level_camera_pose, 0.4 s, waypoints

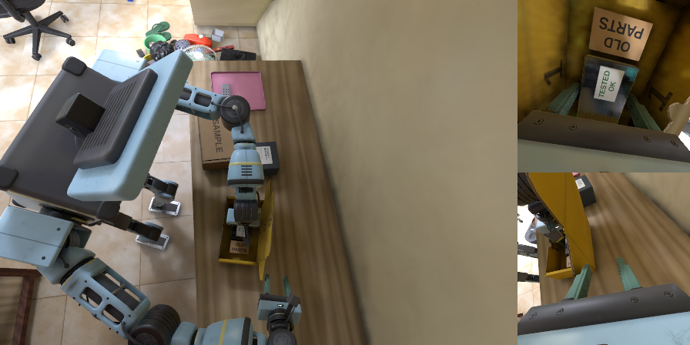R 161 862 -7, 8 68 73, 99 -1 -10, 46. L 62 1005 192, 1 100 0, -100 1 9, 86. Base. Camera 1022, 11 92 37, 99 -12 0
R540716248508568573599499490046 L515751298501600500400501509086 B500500500

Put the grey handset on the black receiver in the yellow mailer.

L514734299501600500400501508086
